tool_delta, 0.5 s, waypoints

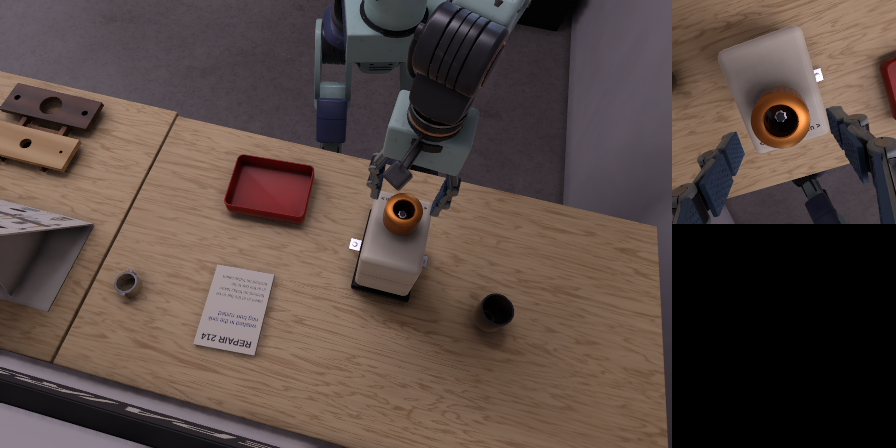R 122 590 322, 0 100 0, -95 0 31, 80. Base. Camera 820, 2 91 42, 100 -3 0

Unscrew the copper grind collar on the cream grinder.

R502498523500500507490 B500500500
